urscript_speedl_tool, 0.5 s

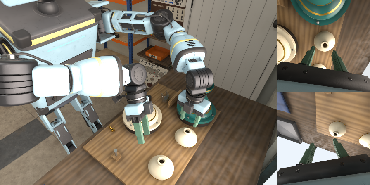R 14 510 380, 18 86 -47, 32 40 86, 54. L 204 575 505, 1 100 0, 72 -1 -69, 50. Base. Camera 1529, 0 65 76, 100 1 0

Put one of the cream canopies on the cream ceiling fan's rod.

speedl(in_tool([-0.037, 0.106, 0.136, 0.13, -0.25, 1.54]), a=5) # right
rq_move(130) # right
speedl(in_tool([0.002, 0.015, 0.034, 0.01, 0.00, -0.13]), a=5) # left
rq_move(139) # left
set_base([0.000, 0.000, 0.000])
